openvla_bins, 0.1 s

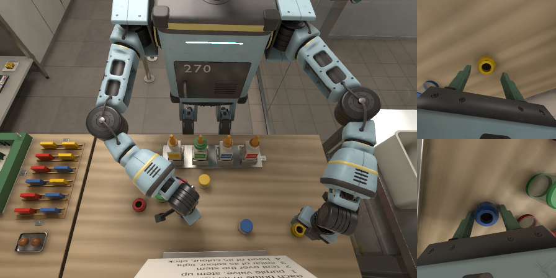R -82 272 817, -5 48 88, -66 -68 33, 57. L 329 308 762, -4 48 87, 78 56 -28, 68. Base. Camera 863, 4 -48 -88

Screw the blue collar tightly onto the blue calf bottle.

128 128 128 128 128 128 88 128 128 128 128 128 128 157 128 128 128
